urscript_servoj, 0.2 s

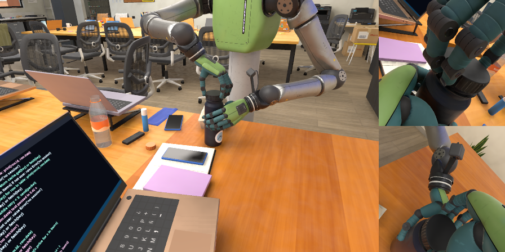R joints 77 1 -88 76 107 -67 -57, 424 175 202, 0 -1 -100, -58 82 -1, 53, tips 14 14 124, 21 82 125, 4 83 125, -13 75 121, -27 77 109. L joints -21 31 -7 118 57 -24 40, 430 162 115, 28 -86 -43, -95 -31 0, 49, tips 15 -15 124, 21 -78 125, 4 -81 125, -12 -86 122, -28 -84 109. Camera 1053 718 489, -61 -65 -45, -72 69 -2
servoj([1.3352, 0.0211, -1.5278, 1.3259, 1.8623, -1.1692, -0.9994]) # right
rq_move(113) # right
set_thumb([0.014, 0.014, 0.124]) # right
set_index([0.021, 0.082, 0.125]) # right
set_middle([0.004, 0.083, 0.125]) # right
set_ring([-0.013, 0.075, 0.121]) # right
set_little([-0.027, 0.077, 0.109]) # right
servoj([-0.3692, 0.5365, -0.1145, 2.0538, 1.0011, -0.4223, 0.6913]) # left
rq_move(124) # left
set_thumb([0.015, -0.015, 0.124]) # left
set_index([0.021, -0.078, 0.125]) # left
set_middle([0.004, -0.081, 0.125]) # left
set_ring([-0.012, -0.086, 0.122]) # left
set_little([-0.028, -0.084, 0.109]) # left

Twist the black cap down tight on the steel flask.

servoj([1.3761, 0.1040, -1.6019, 1.5085, 1.6795, -0.9379, -0.5260]) # right
rq_move(152) # right
set_thumb([0.017, 0.046, 0.116]) # right
set_index([0.020, 0.061, 0.122]) # right
set_middle([0.005, 0.071, 0.123]) # right
set_ring([-0.012, 0.072, 0.120]) # right
servoj([-0.3697, 0.5365, -0.1123, 2.0540, 1.0005, -0.4234, 0.6934]) # left
rq_move(166) # left
set_thumb([0.017, -0.044, 0.117]) # left
set_index([0.020, -0.060, 0.122]) # left
set_middle([0.004, -0.069, 0.123]) # left
set_ring([-0.012, -0.082, 0.122]) # left
set_little([-0.028, -0.081, 0.109]) # left
